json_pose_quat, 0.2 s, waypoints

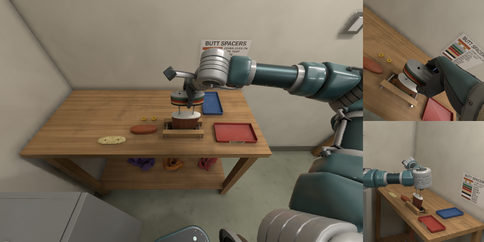R 526 -171 1016, 7 9 -99, 98 -18 5, 37, tips 15 21 124, 21 73 125, 4 72 125, -13 69 122, -28 69 109. Base. Head -18 48. Camera 137 -19 1366, 63 -21 -75, -30 -95 1
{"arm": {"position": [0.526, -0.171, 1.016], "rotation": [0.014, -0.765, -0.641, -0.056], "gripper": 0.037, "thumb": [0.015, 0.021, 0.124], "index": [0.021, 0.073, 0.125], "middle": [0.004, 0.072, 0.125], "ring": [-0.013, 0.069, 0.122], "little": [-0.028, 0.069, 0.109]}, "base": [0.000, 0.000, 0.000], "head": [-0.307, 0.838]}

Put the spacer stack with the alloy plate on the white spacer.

{"arm": {"position": [0.527, -0.171, 1.013], "rotation": [0.022, -0.770, -0.635, -0.057], "gripper": 0.022, "thumb": [0.015, 0.039, 0.120], "index": [0.021, 0.062, 0.123], "middle": [0.004, 0.069, 0.124], "ring": [-0.013, 0.066, 0.121]}, "head": [-0.306, 0.837]}
